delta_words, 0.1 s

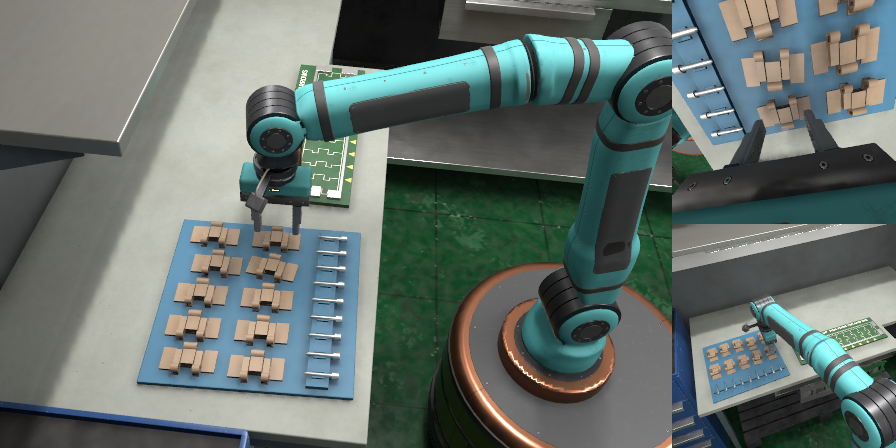R -60 844 777, 0 100 0, -100 0 6, 54. Camera 896, 4 73 68, 100 -5 0

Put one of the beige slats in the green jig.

R left 2 down 5 tipaway 0
